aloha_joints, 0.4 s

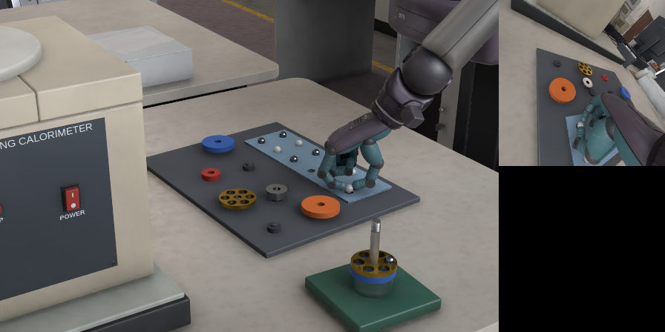R joints -79 71 -35 128 19 -10 80, 358 117 15, 0 0 -100, 83 -55 0, 2, tips 17 34 106, 19 58 108, 6 44 69, -10 40 61, -20 39 55. Torso joints 727. Base. Camera 1063 1104 631, -42 -80 -43, -88 47 -1
[-1.377, 1.243, -0.616, 2.235, 0.330, -0.178, 1.389, 0.02, 0.017, 0.034, 0.106, 0.019, 0.058, 0.108, 0.006, 0.044, 0.069, -0.010, 0.040, 0.061, -0.020, 0.039, 0.055, 0.727, 0.000, 0.000, 0.000]

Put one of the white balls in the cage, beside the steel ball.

[-1.392, 1.180, -0.648, 2.271, 0.314, -0.154, 1.366, 0.00, 0.018, 0.039, 0.104, 0.020, 0.052, 0.105, 0.007, 0.044, 0.065, -0.010, 0.041, 0.057, -0.021, 0.040, 0.052, 0.727, 0.000, 0.000, 0.000]
